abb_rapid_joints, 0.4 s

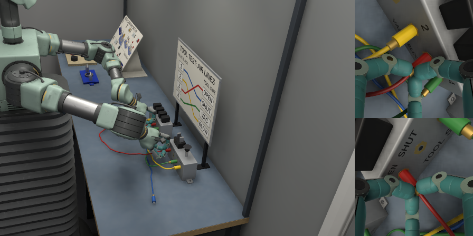R joints 86 39 -123 116 38 -72 -55, 563 -187 50, 70 5 -72, -71 -4 -70, 5, tips 0 -8 128, 12 5 132, -11 4 133. L joints 77 15 -104 103 64 -97 -49, 561 21 51, 61 2 -79, 79 3 61, 6, tips 0 9 129, 11 -4 133, -11 -5 132. Torso joints 432. Base. Camera 102 -1358 974, 34 79 -52, 94 -34 9
T_ROB_R: MoveAbsJ [85.7,39.4,-122.6,115.6,38.5,-72.5,-54.7], vmax, fine, tool0;
T_ROB_R: g_MoveTo 5.4;
T_ROB_R: Set_thumb [0.0,-7.8,128.5];
T_ROB_R: Set_index [11.8,5.1,132.0];
T_ROB_R: Set_middle [-10.8,3.5,132.8];
T_ROB_L: MoveAbsJ [76.6,15.2,-104.5,102.5,63.7,-97.0,-49.1], vmax, fine, tool0;
T_ROB_L: g_MoveTo 5.9;
T_ROB_L: Set_thumb [0.0,9.2,129.5];
T_ROB_L: Set_index [11.1,-4.5,132.6];
T_ROB_L: Set_middle [-10.7,-4.6,132.4];
Set_torso [432.0];
Set_base [0.0,0.0,0.0];

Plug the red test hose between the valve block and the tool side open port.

T_ROB_R: MoveAbsJ [87.1,40.3,-122.5,119.6,40.8,-76.6,-53.2], vmax, fine, tool0;
T_ROB_R: g_MoveTo 13.9;
T_ROB_R: Set_thumb [0.0,-13.9,130.6];
T_ROB_R: Set_index [14.1,7.5,132.1];
T_ROB_R: Set_middle [-15.0,6.3,132.8];
T_ROB_L: MoveAbsJ [77.9,15.6,-104.4,106.6,66.3,-100.7,-45.6], vmax, fine, tool0;
T_ROB_L: g_MoveTo 21.0;
T_ROB_L: Set_thumb [0.0,18.2,133.5];
T_ROB_L: Set_index [15.2,-9.5,132.6];
T_ROB_L: Set_middle [-15.8,-10.6,132.5];
